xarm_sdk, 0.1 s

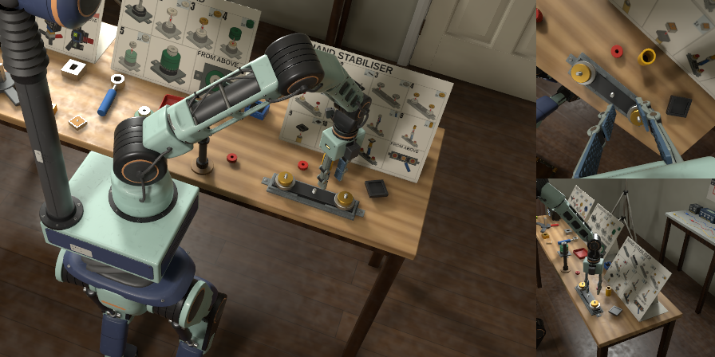R 392 -364 92, 0 0 -100, 82 -58 1, 45. Base. Camera -749 -426 1425, 62 13 -77, 32 -94 11
arm.set_servo_cartesian([391.6, -364.4, 91.8, 179.7, 0.0, 54.8])
arm.set_gripper_position(279)
base.move(0.0, 0.0, 0.0)

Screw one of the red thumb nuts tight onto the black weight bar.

arm.set_servo_cartesian([418.8, -317.3, 88.8, 179.7, 0.0, 57.3])
base.move(-0.1, 0.2, 0.0)
